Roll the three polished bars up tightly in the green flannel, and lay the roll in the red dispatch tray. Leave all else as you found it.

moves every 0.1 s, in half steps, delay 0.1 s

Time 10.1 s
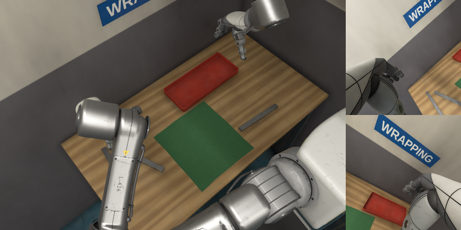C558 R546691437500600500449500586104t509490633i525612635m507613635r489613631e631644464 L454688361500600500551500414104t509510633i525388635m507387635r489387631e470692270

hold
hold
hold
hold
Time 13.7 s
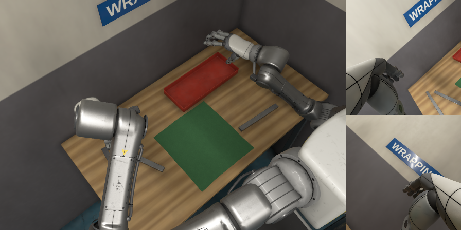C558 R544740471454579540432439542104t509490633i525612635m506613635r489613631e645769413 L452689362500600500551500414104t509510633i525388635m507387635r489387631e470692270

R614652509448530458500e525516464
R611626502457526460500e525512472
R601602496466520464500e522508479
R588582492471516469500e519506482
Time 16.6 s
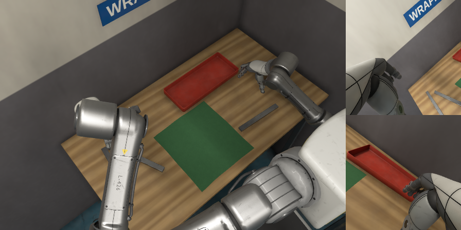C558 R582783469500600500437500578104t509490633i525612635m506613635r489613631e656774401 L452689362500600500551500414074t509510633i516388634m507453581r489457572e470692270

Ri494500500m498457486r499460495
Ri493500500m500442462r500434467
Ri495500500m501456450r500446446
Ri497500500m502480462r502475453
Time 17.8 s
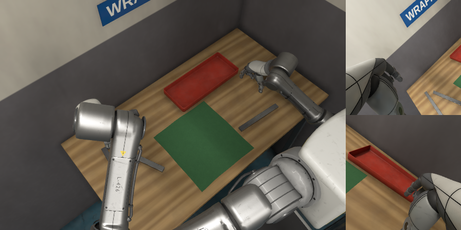C558 R581782469500600500437500578060t510499634i516603636m506547581r489543571e657774402 L451693363500600500546500411060t510501634i516398635m507453580r489457572e470695270

Rt502510500i500490500 L489586517500536500500t501491500i500511500
Rt502510500i500490500 L489586517500536502500t502490500i500511500
Rt502511500i500490500 L491586518502536502500t501491500i500511500
Rt502510500i500490500 L491586518502536500500t501491500i500505500
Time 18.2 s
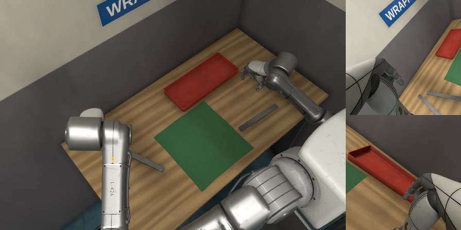C558 R581782469500600500437500578041t512511634i516590636m506547581r489543571e657774402 L448711366500600499522499402041t512489634i516412636m507453580r489457572e473707271

Rt500501500i500498500m500500499 L491586518500536500500t501492500i500505500
Rt500505499i500494499m500500497r500501498 L491586518500536502500t499500499i500504499r500500499
Rt500498500i500497500m500501500r500501500 L491584518500536502500t499504500i500502500r499500500
Rt500502500m500500501r500500501 L490586518500536500500t500501500r499500500e503538532
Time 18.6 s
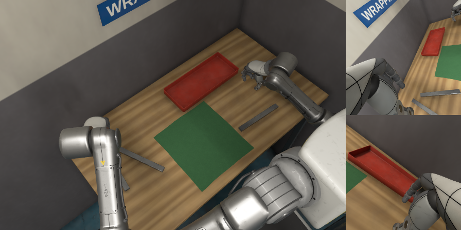C558 R581782469500600500437500578030t513519634i516583636m507547579r489543571e657774402 L446729371500600500495500400028t513480634i516420635m507453580r489456571e474715274

Ri500498500 L490586518500538500500t501496500r500500501e501538536
Rt500506500i500493499m500500499r500500499 L490586518502538502500t500499500i500501500r501500500
Rt500502500i499500500m500501500r501500500 L491584518502536502500t500495499i500506499
Ri500502500m500500501r501500500 L491584518500536502500t500499500i500501500
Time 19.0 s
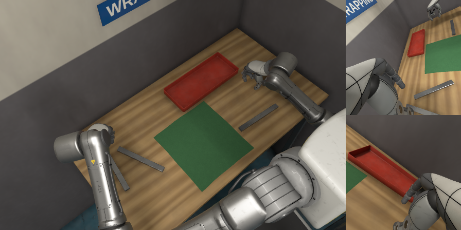C558 R581783469500600500437500578025t514521634i517578635m507547580r489543571e657774402 L443748375501600500469500405028t513481634i516420636m507453580r489457572e475723280

R504498497i500503500m500500501r500500501 L491584518500536502500t500497500i500502500
L490584518500536500500i500498500
L489584517500536500500t500499500
L490584518500536502500i500498500
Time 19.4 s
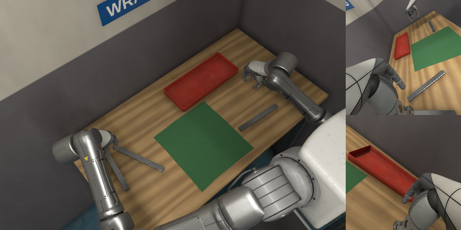C558 R581782468500600500437500578025t514522634i517579635m507547580r489544572e657774402 L440766379501600500445501416025t514478634i516422635m507453580r490457571e474728290

L491584518500536502500
L491586518500536502500
L491588518500536502500
L493586516500530502500
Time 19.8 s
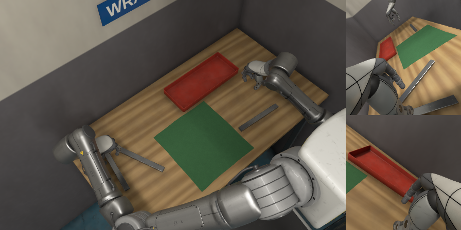C558 R581782468500600500437500578025t514522634i517579635m507547580r489544572e657774402 L438783382501600500427501431025t514478634i516420635m507453580r490457571e474732304

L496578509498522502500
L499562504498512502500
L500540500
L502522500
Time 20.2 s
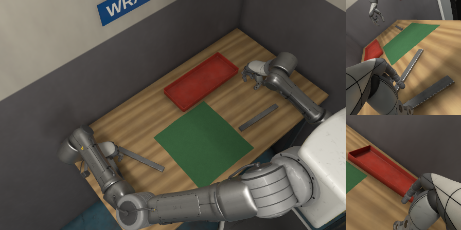C558 R581783469500600500437500578025t514522634i517579635m507547580r489544572e657774402 L436802385501600500415501447025t514478634i516420635m507453580r490457571e475734318

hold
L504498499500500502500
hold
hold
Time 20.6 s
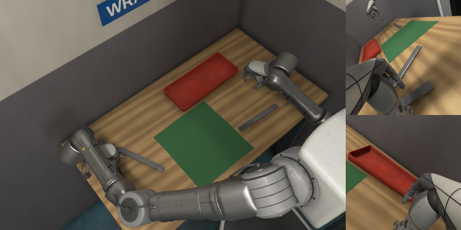C558 R581782468500600500437500578025t514522634i517579635m507547580r489544572e657774402 L436805385501600500415500447025t514478634i516420635m507453580r490457571e475735320

L497496513
L490496529
L481496547
L478498553
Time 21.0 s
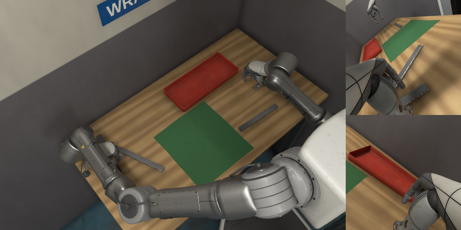C558 R581782468500600500437500578025t514522634i517579635m507547580r489544572e657774402 L434805388501600500415500447025t514478634i516420635m507453580r490457571e475734324

L483496544
L492494528
L498494511
hold
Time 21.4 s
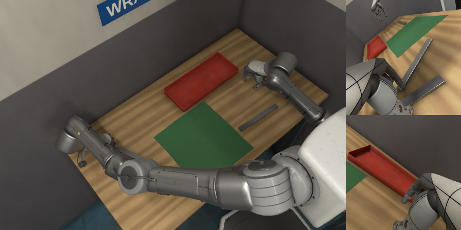C558 R581783469500600500437500578025t514522634i517579635m507547580r489544572e657774402 L430805397501600500415501447025t514478634i516420635m507453580r490457571e475727342

hold
hold
hold
hold
L504502499505500503500
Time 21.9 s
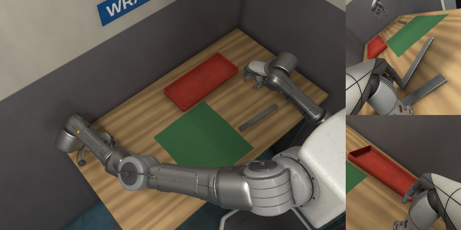C558 R581782468500600500437500578025t514522634i517579635m507547580r489544572e657774402 L430805397500600500415500447025t514478634i516420635m507453580r490457571e475726343

L504510501509500506500
L502516502514500507500
L500518502514500509500
L501518504514500509500
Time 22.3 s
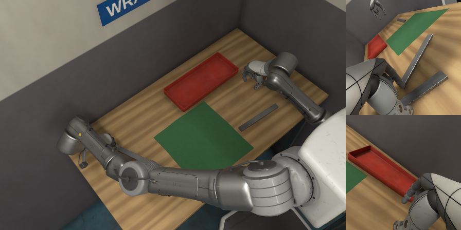C558 R581782468500600500437500578025t514522634i517579635m507547580r489544572e657774402 L430808398497600505415500448025t514478634i516420635m507453580r490457571e475729340

L501518504514500509500
L502512502512500508500
L502508502509500506500
L502504500
